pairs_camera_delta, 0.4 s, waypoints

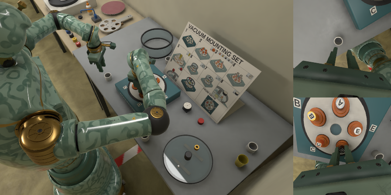R -19 -32 956, 7 58 81, 90 32 -30, 16. L -233 -159 1029, 6 58 81, -18 81 -56, 30. Base. Camera 842, -6 -58 -81

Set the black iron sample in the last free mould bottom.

R: position x=+0 y=+1 z=+1 rotation rx=-0.1 ry=+0.0 rz=+0.0 grip=+14 | L: position x=+0 y=+0 z=+0 | base forward=+0 left=+0 turn_left=+0.0
